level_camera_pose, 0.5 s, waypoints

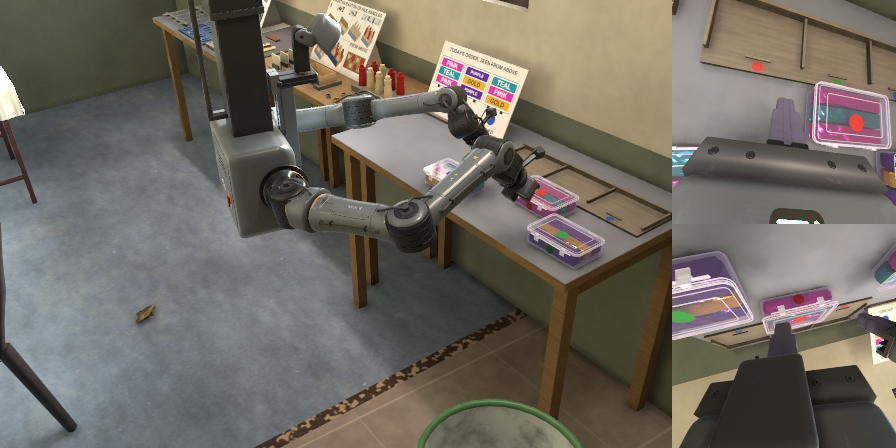R 453 948 1570, 44 73 52, -66 -13 74, 0. L 439 967 1810, 64 73 24, 48 -13 -87, 0. Base. Camera 1857, -4 54 84, 100 6 0
R613737642544573552434487574000 L610742703564573524548487413000 B500500500

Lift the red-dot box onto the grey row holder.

R634741644546573550438487577000 L612743695563577504536475410000
